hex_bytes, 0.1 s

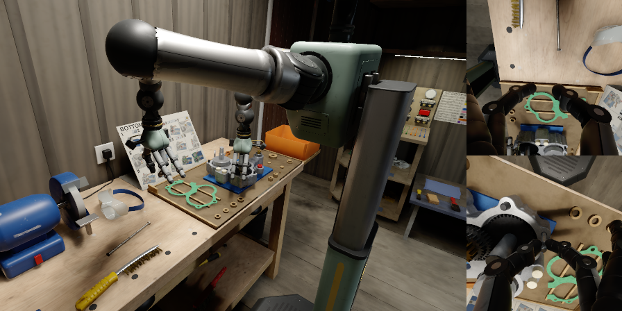R 58 504 1010, 1 100 0, -20 0 -98, 1, tips 0 -11 144, 23 88 140, 0 8 146, -23 88 140. L -234 401 765, 0 100 0, -79 0 61, 21, tips 0 20 145, 23 -101 131, 0 -18 146, -23 -102 129. Base. Camera 632, 2 40 92, 100 -4 0

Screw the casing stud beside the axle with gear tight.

80080080080D800A6EFFE800800800800800800800800800800800800800800800800800800D46800800800800800800800800800800800800800800800
